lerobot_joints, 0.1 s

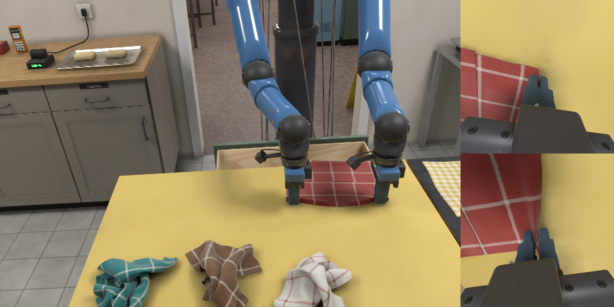R joints -13 31 63 1 -95 -73, 597 -93 814, -3 1 -100, 100 -7 -3, 10. L joints -8 34 58 0 -94 94, 617 137 816, -4 1 -100, 100 -7 -4, 3. Torso joints 681. Base. Camera 1492 -210 1547, -84 -4 -54, -1 100 -7
{"right_j1.pos": -13.0, "right_j2.pos": 31.0, "right_j3.pos": 62.7, "right_j4.pos": 0.8, "right_j5.pos": -95.4, "right_j6.pos": -72.7, "right_grip.pos": 11, "left_j1.pos": -8.4, "left_j2.pos": 33.8, "left_j3.pos": 58.4, "left_j4.pos": -0.3, "left_j5.pos": -94.4, "left_j6.pos": 94.5, "left_grip.pos": 3, "t1.pos": 680.8, "forward.pos": 0.0, "left.pos": 0.0, "turn_left.pos": 0.0}

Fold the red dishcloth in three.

{"right_j1.pos": -13.0, "right_j2.pos": 31.1, "right_j3.pos": 62.5, "right_j4.pos": 0.8, "right_j5.pos": -95.3, "right_j6.pos": -72.7, "right_grip.pos": 8, "left_j1.pos": -8.4, "left_j2.pos": 33.9, "left_j3.pos": 58.3, "left_j4.pos": -0.3, "left_j5.pos": -94.4, "left_j6.pos": 94.5, "left_grip.pos": 2, "t1.pos": 680.8, "forward.pos": 0.0, "left.pos": 0.0, "turn_left.pos": 0.0}
